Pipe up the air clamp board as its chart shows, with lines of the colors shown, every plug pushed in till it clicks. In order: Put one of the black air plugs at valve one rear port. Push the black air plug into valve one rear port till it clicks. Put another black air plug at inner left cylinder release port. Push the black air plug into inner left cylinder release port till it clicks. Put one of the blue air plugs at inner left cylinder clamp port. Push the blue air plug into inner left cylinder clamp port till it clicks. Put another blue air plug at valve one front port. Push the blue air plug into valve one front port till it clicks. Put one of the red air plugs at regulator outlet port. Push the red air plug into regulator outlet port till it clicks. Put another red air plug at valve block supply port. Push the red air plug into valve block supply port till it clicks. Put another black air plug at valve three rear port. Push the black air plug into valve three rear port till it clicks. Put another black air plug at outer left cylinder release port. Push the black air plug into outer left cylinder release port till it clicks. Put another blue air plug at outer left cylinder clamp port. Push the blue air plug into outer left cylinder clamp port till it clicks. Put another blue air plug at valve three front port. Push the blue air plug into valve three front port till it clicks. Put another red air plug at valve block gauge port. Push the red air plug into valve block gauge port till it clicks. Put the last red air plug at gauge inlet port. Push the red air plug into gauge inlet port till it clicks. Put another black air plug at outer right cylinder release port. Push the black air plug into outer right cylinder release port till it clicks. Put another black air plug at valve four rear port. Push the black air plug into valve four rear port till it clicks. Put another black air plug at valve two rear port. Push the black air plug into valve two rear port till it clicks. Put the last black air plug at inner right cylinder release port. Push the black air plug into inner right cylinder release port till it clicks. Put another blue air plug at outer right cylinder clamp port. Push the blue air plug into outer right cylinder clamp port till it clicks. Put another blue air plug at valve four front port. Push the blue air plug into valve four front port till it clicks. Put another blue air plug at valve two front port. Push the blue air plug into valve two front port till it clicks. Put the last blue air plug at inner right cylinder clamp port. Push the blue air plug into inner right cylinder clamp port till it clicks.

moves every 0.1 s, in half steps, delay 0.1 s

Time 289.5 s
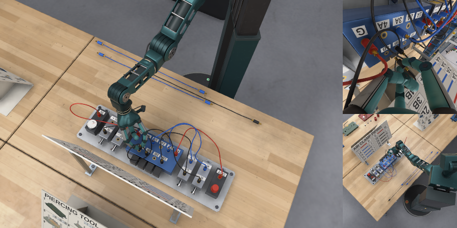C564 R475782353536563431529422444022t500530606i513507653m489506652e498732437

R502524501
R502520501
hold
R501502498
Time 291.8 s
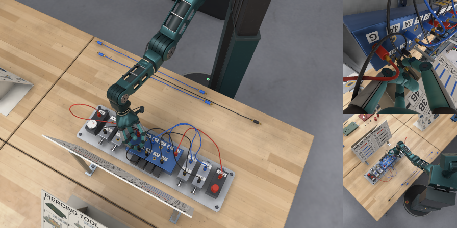C564 R473787355536562430528422445022t500530606i513507653m489506652e497732438

R500510500
R500506500
hold
hold
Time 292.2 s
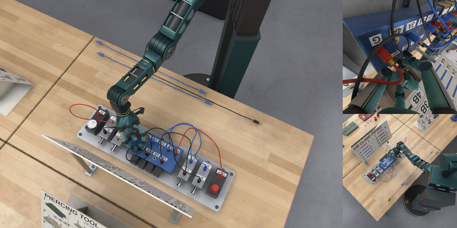C564 R473789355536562430528421445021t500529606i513507653m489506652e497732438

hold
R500506500
R500510500
R500512500
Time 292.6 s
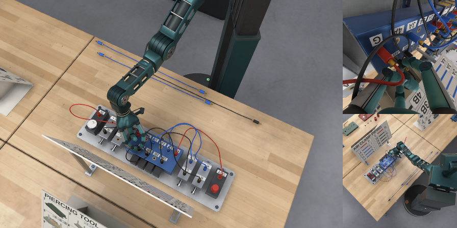C564 R473789355536562430528421445022t500530606i513507653m489506652e497732437

R500512500
hold
R500508500
hold
